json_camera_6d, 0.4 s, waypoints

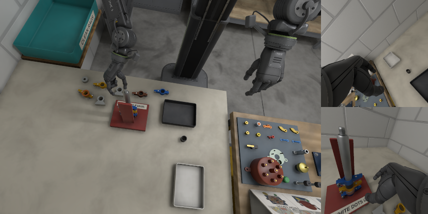R -171 -70 679, 17 72 68, -82 49 -31, 26, tips 12 12 104, 12 66 106, 6 36 62, -8 34 55, -18 33 50. L 254 -64 481, -11 39 91, 11 -91 40, 26, tips 12 -13 105, 13 -65 105, 5 -37 62, -9 -34 56, -18 -33 50. Base. Camera 748, 11 -39 -91
{"right": {"position": [-0.171, -0.070, 0.679], "rotation": [0.552, 0.498, -0.669, -0.816, 0.489, -0.309], "gripper": 0.026, "thumb": [0.012, 0.012, 0.104], "index": [0.012, 0.066, 0.106], "middle": [0.006, 0.036, 0.062], "ring": [-0.008, 0.034, 0.055], "little": [-0.018, 0.033, 0.050]}, "left": {"position": [0.254, -0.064, 0.481], "rotation": [-0.988, -0.143, -0.054, 0.110, -0.909, 0.401], "gripper": 0.026, "thumb": [0.012, -0.013, 0.105], "index": [0.013, -0.065, 0.105], "middle": [0.005, -0.037, 0.062], "ring": [-0.009, -0.034, 0.056], "little": [-0.018, -0.033, 0.050]}, "base": [0.000, 0.000, 0.000]}

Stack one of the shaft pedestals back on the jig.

{"right": {"position": [-0.209, -0.125, 0.793], "rotation": [0.354, 0.566, -0.745, -0.932, 0.279, -0.231], "gripper": 0.028, "thumb": [0.012, 0.012, 0.104], "index": [0.012, 0.067, 0.106], "middle": [0.006, 0.037, 0.061], "ring": [-0.008, 0.034, 0.055], "little": [-0.018, 0.033, 0.050]}, "left": {"position": [0.254, -0.064, 0.481], "rotation": [-0.988, -0.143, -0.055, 0.109, -0.910, 0.400], "gripper": 0.026, "thumb": [0.012, -0.013, 0.105], "index": [0.013, -0.065, 0.105], "middle": [0.005, -0.037, 0.062], "ring": [-0.009, -0.034, 0.055], "little": [-0.018, -0.033, 0.050]}, "base": [0.000, 0.000, 0.000]}
